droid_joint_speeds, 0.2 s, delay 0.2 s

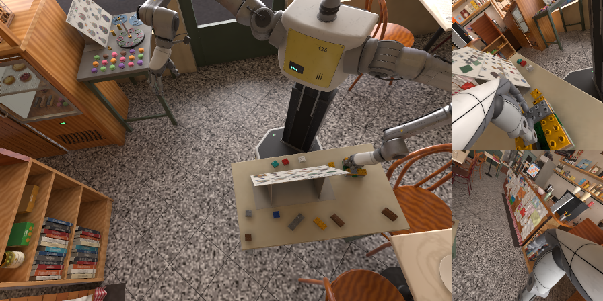R joints 59 112 -51 112 -82 56 -157, 501 -440 554, 0 0 -100, 100 0 0, 104, tips 9 -10 133, 25 112 135, 6 113 135, -11 113 131. L joints -37 76 -42 121 21 -4 -3, 163 377 59, 0 0 -100, -56 83 0, 7, tips 17 -33 121, 19 -65 122, 7 -48 69, -11 -46 62. Torso joints 867. Base. Camera 886 225 1268, -32 -34 -88, -58 81 -11

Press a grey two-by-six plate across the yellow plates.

[0.00, 0.00, 0.00, 0.00, 0.00, -0.01, 0.00, 0.00, 0.000, 0.000, 0.000, 0.000, 0.000, 0.000, 0.000, 0.000, 0.000, 0.000, 0.000, 0.000, 0.00, 0.02, 0.01, 0.02, 0.00, 0.00, 0.01, 0.92, 0.000, 0.000, 0.000, 0.000, 0.000, 0.000, 0.000, 0.000, 0.000, 0.000, 0.000, 0.000, 0.002, 0.000, 0.000, 0.00]
